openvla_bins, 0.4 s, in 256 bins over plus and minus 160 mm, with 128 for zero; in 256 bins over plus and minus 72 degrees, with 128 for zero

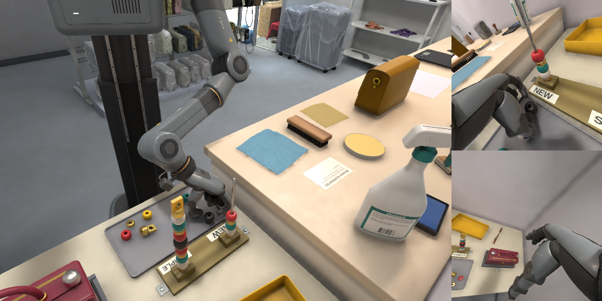R -326 -187 310, -4 79 61, 24 60 -76, 96, tips 17 -13 122, 29 106 123, 6 107 125, -18 107 121. L -41 165 733, -2 88 47, -98 7 -18, 19, tips 18 -22 107, 26 -71 108, 6 -44 74, -13 -40 66. Base. Camera 606, 4 -79 -61

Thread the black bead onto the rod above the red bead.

128 128 128 128 128 128 255 128 128 128 128 128 128 128 128 128 128 128 128 127 137 134 128 127 129 49 128 127 128 128 129 128 128 128 129 128 128 128 128 128 128
